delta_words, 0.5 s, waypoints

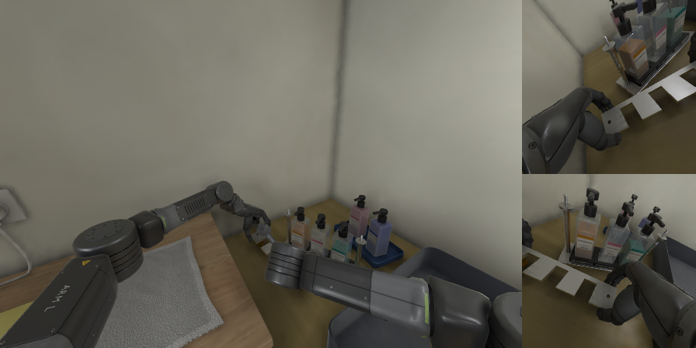R 74 488 387, -16 96 25, 84 0 54, 45, tips 15 13 124, 24 73 125, 6 73 125, -10 43 56, -22 41 51. L -45 487 570, 7 99 -12, -84 0 -54, 45, tips 15 -15 124, 24 -75 126, 7 -75 125, -10 -43 56, -22 -42 51. Base. Head 25 14. Camera 1292, -3 40 92, 100 7 0

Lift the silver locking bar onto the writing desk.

R right 1 down 20 tipaway 0 close 15t501517498i499492498m500492497r500499500l501500501 L down 19 tipaway 0 close 15t502483497i499508499m499508498r500501500l500500500 B500500500 E499500
